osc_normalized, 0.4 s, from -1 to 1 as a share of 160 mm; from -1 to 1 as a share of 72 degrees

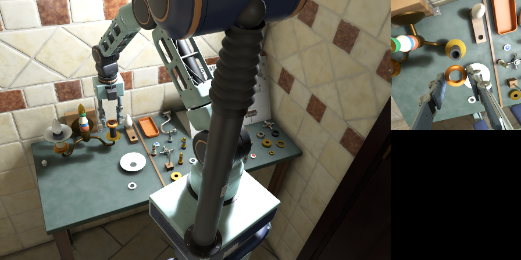R 553 21 184, 0 0 -100, -26 -97 0, 43. Base. Camera -355 473 1049, 53 -52 -67, -64 -76 9

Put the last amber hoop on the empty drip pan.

[0.172, -0.097, -0.027, 0.000, 0.000, 0.000, 0.44, 0.000, 0.000, 0.000]
